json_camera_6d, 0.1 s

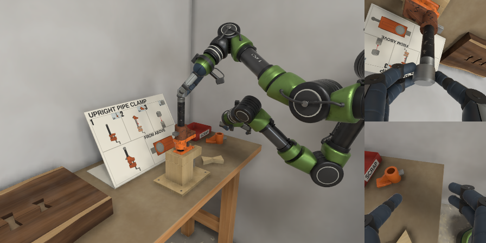R 245 34 1064, 35 37 86, 91 7 -40, 75, tips 0 -47 145, 12 46 147, -12 46 147. L 0 -101 817, -60 68 42, -28 32 -91, 26, tips 0 21 144, 12 -23 146, -12 -21 146. Base. Camera 528, 1 -94 -33
{"right": {"position": [0.245, 0.034, 1.064], "rotation": [0.213, -0.925, 0.314, 0.914, 0.075, -0.400], "gripper": 0.075, "thumb": [0.000, -0.047, 0.145], "index": [0.012, 0.046, 0.147], "middle": [-0.012, 0.046, 0.147]}, "left": {"position": [0.000, -0.101, 0.817], "rotation": [0.749, 0.662, -0.002, -0.282, 0.315, -0.906], "gripper": 0.026, "thumb": [0.000, 0.021, 0.144], "index": [0.012, -0.023, 0.146], "middle": [-0.012, -0.021, 0.146]}, "base": [0.000, 0.000, 0.000]}

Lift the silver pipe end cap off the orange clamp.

{"right": {"position": [0.245, 0.034, 1.064], "rotation": [0.213, -0.925, 0.314, 0.914, 0.075, -0.400], "gripper": 0.076, "thumb": [0.000, -0.047, 0.145], "index": [0.012, 0.046, 0.147], "middle": [-0.012, 0.046, 0.147]}, "left": {"position": [-0.003, -0.117, 0.806], "rotation": [0.744, 0.668, 0.020, -0.274, 0.332, -0.903], "gripper": 0.011, "thumb": [0.000, -0.003, 0.134], "index": [0.012, -0.004, 0.140], "middle": [-0.012, -0.002, 0.139]}, "base": [0.000, 0.000, 0.000]}
